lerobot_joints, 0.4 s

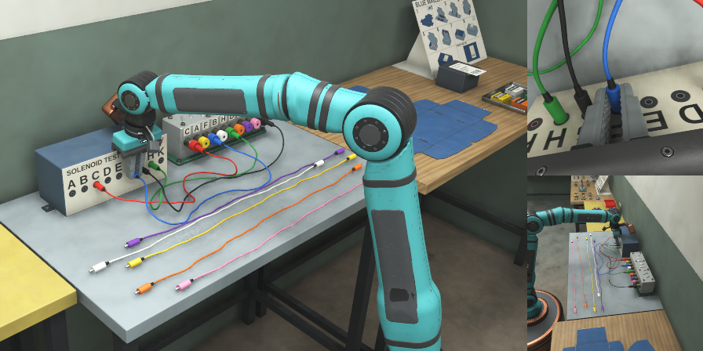R joints -4 11 90 -3 69 19, 806 41 65, 17 -4 -98, 25 97 0, 13. Camera -127 1131 865, 41 -77 -49, -86 -50 6
{"j1.pos": -4.1, "j2.pos": 11.2, "j3.pos": 90.4, "j4.pos": -3.4, "j5.pos": 68.7, "j6.pos": 19.3, "grip.pos": 11}

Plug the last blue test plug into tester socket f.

{"j1.pos": -4.1, "j2.pos": 11.1, "j3.pos": 90.6, "j4.pos": -3.4, "j5.pos": 68.7, "j6.pos": 19.3, "grip.pos": 20}
